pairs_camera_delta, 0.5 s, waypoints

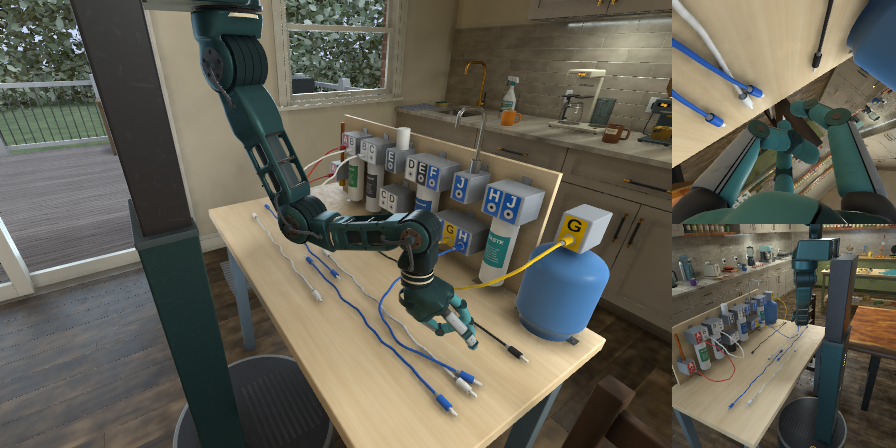R 250 222 640, 67 73 14, 70 -57 -43, 27, tips 0 29 107, 15 9 153, -16 9 153. Base. Camera 579, 0 -89 -46

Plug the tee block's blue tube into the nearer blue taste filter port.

position x=-11 y=+28 z=-2 rotation rx=+4.2 ry=+18.4 rz=+8.8 thumb thumb_x=+0 thumb_y=+0 thumb_z=+0 index index_x=+0 index_y=+0 index_z=+0 middle middle_x=+0 middle_y=+0 middle_z=+0 | base forward=+0 left=+0 turn_left=+0.0
